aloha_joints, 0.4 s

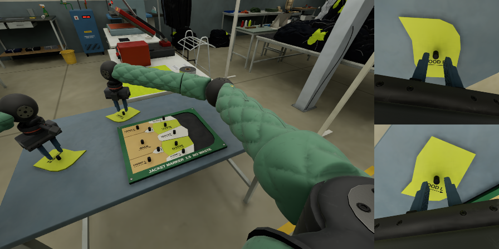R joints 79 25 -78 74 78 -94 -103, 944 -98 37, 0 0 -100, -50 -87 0, 31. L joints 83 47 -86 107 -96 89 -85, 755 201 40, 0 0 -100, -57 82 0, 30. Torso joints 585. Base. Camera 140 -40 529, 67 -38 -63, -49 -87 1
[1.443, 0.824, -1.506, 1.875, -1.671, 1.562, -1.487, 0.27, 1.384, 0.441, -1.358, 1.294, 1.362, -1.642, -1.792, 0.28, 0.585, 0.000, 0.000, 0.000]

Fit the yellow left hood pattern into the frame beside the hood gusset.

[1.443, 0.824, -1.506, 1.875, -1.671, 1.562, -1.487, 0.27, 1.376, 0.442, -1.381, 1.289, 1.362, -1.614, -1.794, 0.28, 0.585, 0.000, 0.000, 0.000]
